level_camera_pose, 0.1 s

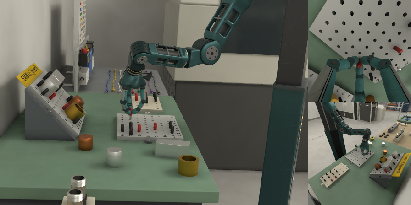R -61 428 1572, 0 100 1, 35 1 -94, 6, tips 0 -11 151, 9 5 151, -11 6 151. Base. Camera 499, 1 24 97, 100 -6 0
R485607643500600501535501406006t500500500i500500500m500500500 B500500500

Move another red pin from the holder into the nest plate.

R485610643500600501536501407007t500520488i480489486m524485482
